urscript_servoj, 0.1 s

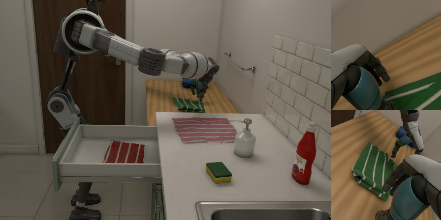R joints 92 51 -84 85 112 -58 -58, 748 -222 941, 1 2 -100, 17 98 2, 46, tips 22 25 153, 29 91 154, 6 91 154. L joints 78 29 -71 90 32 -69 57, 824 32 893, 3 -1 -100, -100 8 -3, 45, tips 21 -25 153, 30 -91 154, 6 -91 154. Torso joints 509. Base. Camera 95 -2014 1503, 22 92 -33, 98 -22 5
servoj([1.6106, 0.8841, -1.4652, 1.4755, 1.9514, -1.0055, -1.0038]) # right
rq_move(157) # right
set_thumb([0.022, 0.025, 0.153]) # right
set_index([0.029, 0.091, 0.154]) # right
set_middle([0.006, 0.091, 0.154]) # right
servoj([1.3650, 0.5022, -1.2336, 1.5660, 0.5615, -1.2030, 0.9903]) # left
rq_move(158) # left
set_thumb([0.021, -0.025, 0.153]) # left
set_index([0.030, -0.091, 0.154]) # left
set_middle([0.006, -0.091, 0.154]) # left
set_torso([0.509])
set_base([0.000, 0.000, 0.0000])

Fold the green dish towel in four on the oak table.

servoj([1.6133, 0.8797, -1.4628, 1.4629, 1.9543, -1.0133, -1.0091]) # right
set_middle([0.006, 0.090, 0.154]) # right
servoj([1.3543, 0.4847, -1.2291, 1.5583, 0.4913, -1.2866, 1.1149]) # left
set_thumb([0.021, -0.026, 0.153]) # left
set_middle([0.006, -0.091, 0.155]) # left
set_base([0.000, 0.000, 0.0001])
